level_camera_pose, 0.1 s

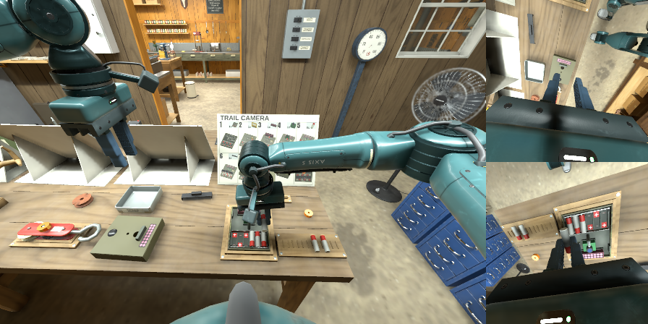R 57 414 281, 16 99 -1, -99 16 3, 13. L -233 194 278, -2 100 2, -2 2 -100, 28. Base. Head 0 37. Camera 1398, 0 61 80, 100 0 0
R514603320516599499401516503013 L442548319498600502498502400028 B500500500 E500500

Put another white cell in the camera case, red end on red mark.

R504609321521598499402521503006 E501500
